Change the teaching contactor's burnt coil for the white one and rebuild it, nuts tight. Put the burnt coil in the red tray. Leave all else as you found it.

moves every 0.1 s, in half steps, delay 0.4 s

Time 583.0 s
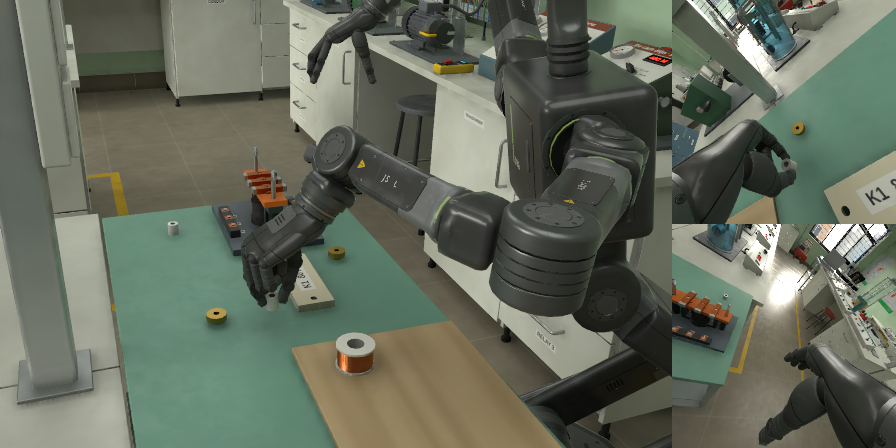C525 R504583606500600500400500500096t515488623i521606624m504606625r487607622l472604602e589535657 L479629460500600500595500533005t515468624i516441626m507456565r490458559l478459553e554581407

hold
hold
hold
hold
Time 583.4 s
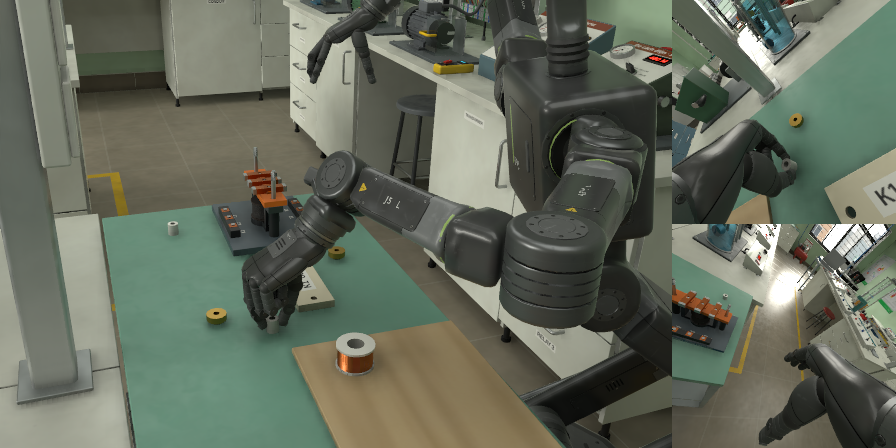C525 R504583606500600500400500500096t515488623i521606624m504606625r487607622l472604602e589535657 L480633459500600500595500532005t515468624i516441626m507456565r490458559l478459553e555582406

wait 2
L502498501t500497499i501503499
Lt500499500i500501500
L500500500t500501500i500499500
Lt500502500i499498500
Lt500502500i499498500
L502496501t500503500i499497500
L503482503t500506500i499492500m500500502r500500502l500501502
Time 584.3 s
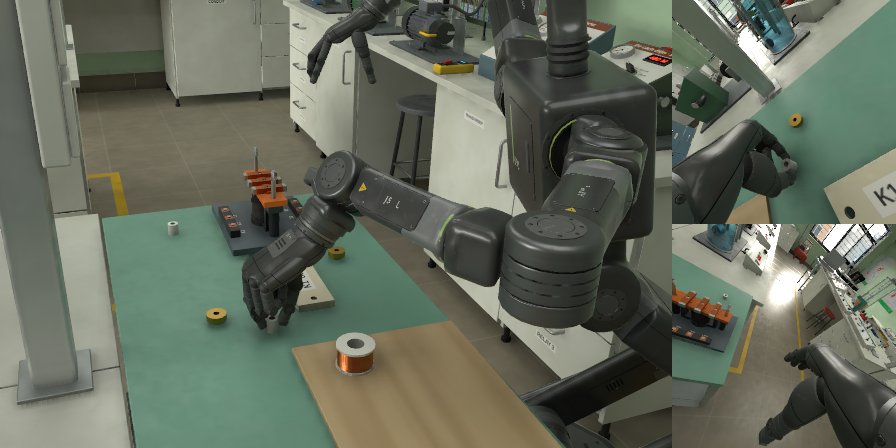C525 R504583606500600500400500500096t515488623i521606624m504606625r487607622l472604602e589535657 L480633459500600500595500533006t515469625i516440626m507456566r490458559l478459553e555582406

L501466508t500501500i500497500m500499504r500501505l500502503
L498448530t500504500i500494500m500501507l500501502e475478513
L494438556t500508500i500491500r500501504l500500502e454468529
L493438578t500514500i500486500
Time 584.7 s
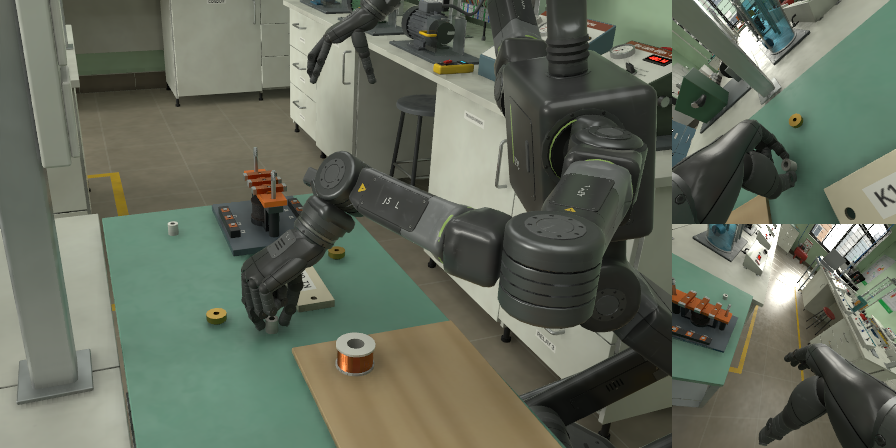C525 R504583606500600500400500500096t515488623i521606624m504606625r487607622l472604602e589535657 L479633459500600500595500533010t515472625i515437626m507456566r490458559l478459553e554582406

L491440590t500517500i500483500m500500502r500500502l500500502
L492446594t500515500i500485500
L491444596i500491499l500500502
L490446594i500496499e437460572
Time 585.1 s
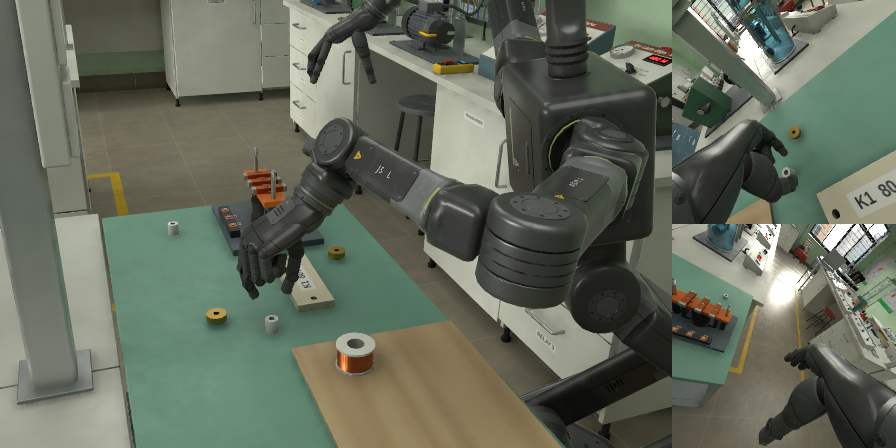C525 R504583606500600500400500500096t515488623i521606624m504606625r487607622l472604602e589535657 L478622467499600500595501533021t515479625i515428626m507457573r490459564l478460556e550578409

L490446594l501501502
L491448596
L491450596
L491462596
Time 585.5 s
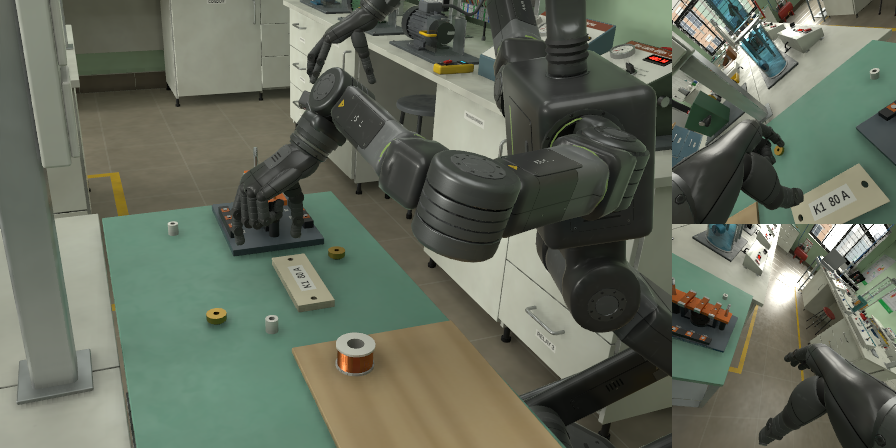C525 R504583606500600500400500500096t515488623i521606624m504606625r487607622l472604602e589535657 L476611487500600500595501533046t515495625i515411626m507457574r490459566l478460558e535572422

L490470600e461474596
L490484603e468478594
L490492603e474482597
L490496603
